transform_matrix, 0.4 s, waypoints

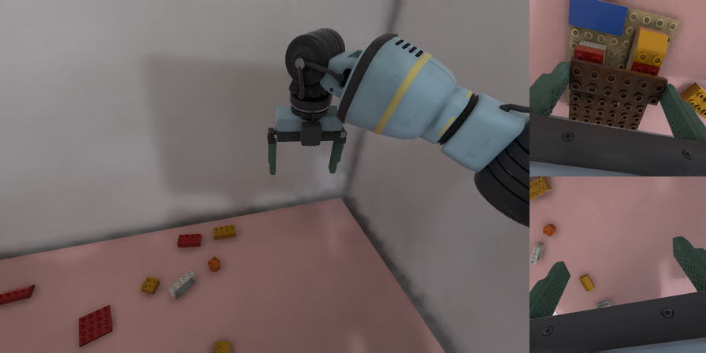R 589 -94 316, 0 0 -100, 0 -100 0, 110. L 343 764 76, 1 0 -100, -98 -21 -1, 95. Base. Camera 174 -3 634, 77 -3 -63, -3 -100 0
right matrix: 1.000 0.000 -0.005 0.589 0.000 -1.000 -0.001 -0.094 -0.005 0.001 -1.000 0.316; gripper: 0.110
left matrix: 0.207 -0.978 0.008 0.343 -0.978 -0.207 -0.002 0.764 0.004 -0.007 -1.000 0.076; gripper: 0.095
base: 0.000 0.000 0.000

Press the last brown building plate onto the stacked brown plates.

left matrix: 0.215 -0.976 0.008 0.344 -0.977 -0.215 -0.003 0.762 0.004 -0.007 -1.000 0.075; gripper: 0.085
